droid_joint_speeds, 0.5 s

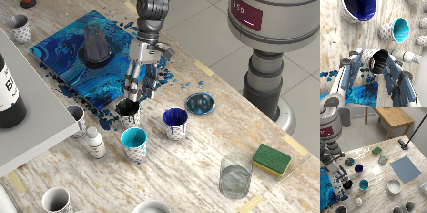R joints 3 55 101 102 18 -15, 628 43 128, 47 27 -84, 87 -1 49, 55. Torso joints 276. Camera 1056 825 1133, -34 -54 -77, -80 60 -6

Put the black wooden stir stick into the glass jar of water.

[0.00, 0.00, 0.00, 0.00, 0.00, 0.00, 0.98, 0.000]
